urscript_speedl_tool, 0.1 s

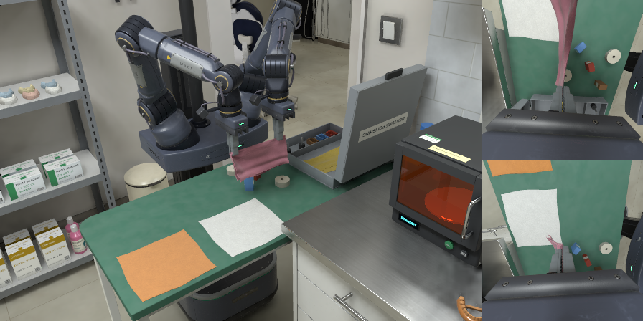R -61 612 1177, 0 100 0, -54 0 84, 2. L 79 612 1260, 0 100 0, -54 0 84, 2. Base. Camera 804, -3 48 88, 100 6 0

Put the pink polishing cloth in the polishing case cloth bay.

speedl(in_tool([-0.006, -0.001, 0.000, 0.00, 0.00, 0.00]), a=5) # right
rq_move(255) # right
speedl(in_tool([-0.006, -0.001, 0.001, 0.00, 0.00, 0.00]), a=5) # left
rq_move(255) # left
set_base([0.030, 0.145, 0.00])
